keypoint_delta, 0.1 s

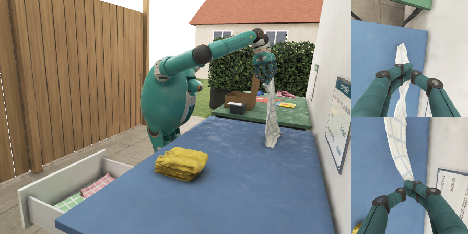R 473 120 1225, 30 94 -14, 85 -33 -40, 0, tips 0 -3 144, 12 -3 145, -12 3 146. L 606 118 1499, 32 94 -14, 84 -35 -41, 0, tips 0 0 144, 12 -2 146, -12 -2 146. Base. Camera 1290, 1 26 97, 100 -4 0

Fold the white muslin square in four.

R483523508493502503494503503t500519488i500486491m500484491 L483522508496504502487505506t500478485i500517491m500518490
